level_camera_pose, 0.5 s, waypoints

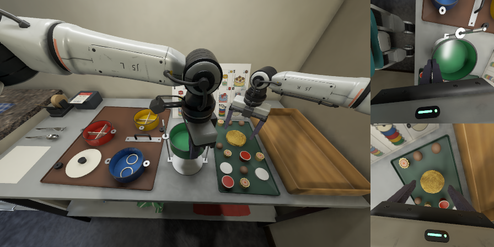R 252 437 385, 0 100 0, 84 0 -55, 108. L 26 346 210, -1 100 0, -24 0 97, 4. Base. Head 0 45. Camera 504, 0 71 71, 100 0 0
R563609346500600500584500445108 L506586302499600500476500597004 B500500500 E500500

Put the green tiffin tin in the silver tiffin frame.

R563609346500600500584500446108 L506612303500600500476500597000
